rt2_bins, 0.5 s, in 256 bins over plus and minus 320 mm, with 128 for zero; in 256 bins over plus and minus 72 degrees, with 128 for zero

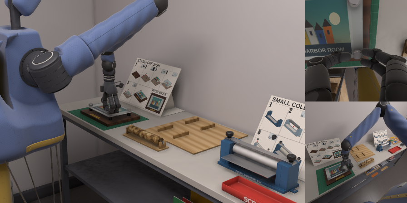R 591 100 62, 0 0 -100, -18 -98 0, 24, tips 0 -25 159, 15 22 160, -15 22 160. Camera -678 -1639 766, 64 71 -29, 74 -67 1

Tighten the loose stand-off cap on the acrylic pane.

0 127 127 128 128 128 223 214 128 128 128 128 128 128 128 128 128
